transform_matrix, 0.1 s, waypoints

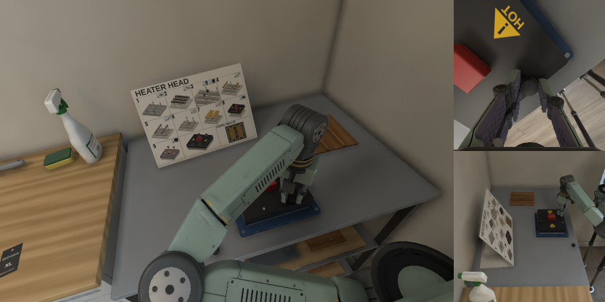R 514 29 933, -1 0 -100, -69 -73 0, 24. Base. Camera 211 235 1459, 71 -10 -69, -25 -96 -11
matrix: 0.725 -0.688 -0.005 0.514 -0.688 -0.725 -0.002 0.029 -0.003 0.005 -1.000 0.933; gripper: 0.024
base: 0.000 0.000 0.000

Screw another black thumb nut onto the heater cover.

matrix: 0.970 -0.242 -0.004 0.515 -0.242 -0.970 -0.004 0.029 -0.003 0.005 -1.000 0.933; gripper: 0.030
